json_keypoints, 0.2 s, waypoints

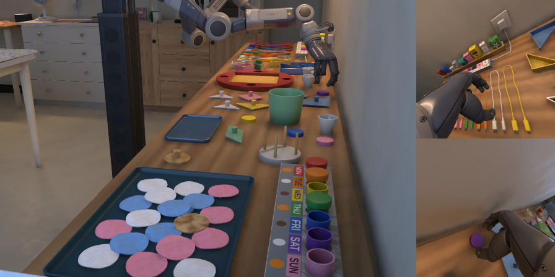R 710 -179 50, 0 0 -100, 64 -77 0, 51, tips 15 14 125, 23 79 125, 6 80 125, -10 41 66, -21 39 60. L 380 480 142, 0 0 -100, -94 -35 0, 49, tips 15 -15 124, 24 -79 125, 6 -79 125, -10 -40 66, -21 -39 60. Base. Camera 649 -1709 384, -21 91 -35, 97 22 -1
{"right": {"points": [709.5, -179.5, 170.0, 687.4, -152.1, 50.0, 732.7, -206.4, 50.1], "thumb": [14.9, 13.9, 124.6], "index": [23.5, 79.3, 125.4], "middle": [6.0, 80.0, 125.2], "ring": [-9.9, 40.7, 65.8], "little": [-21.0, 39.4, 59.5]}, "left": {"points": [380.6, 480.9, 262.4, 348.3, 468.5, 142.5, 412.6, 492.3, 142.4], "thumb": [14.8, -15.1, 124.4], "index": [24.1, -78.5, 125.1], "middle": [5.9, -78.8, 125.2], "ring": [-9.8, -40.1, 66.0], "little": [-21.0, -39.4, 59.8]}, "base": [0.0, 0.0, 0.000]}

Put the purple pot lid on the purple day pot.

{"right": {"points": [709.8, -180.0, 145.1, 687.5, -152.6, 25.1, 732.8, -206.9, 25.1], "thumb": [15.0, 13.6, 124.6], "middle": [5.9, 80.1, 125.2], "little": [-20.7, 39.3, 59.6]}, "left": {"points": [380.6, 480.9, 262.4, 348.4, 468.5, 142.5, 412.7, 492.3, 142.4], "thumb": [14.9, -15.0, 124.4], "index": [24.2, -79.0, 125.5], "middle": [6.4, -79.0, 125.6], "ring": [-9.9, -40.2, 65.3], "little": [-21.6, -39.4, 59.3]}, "base": [0.1, -0.2, 0.000]}
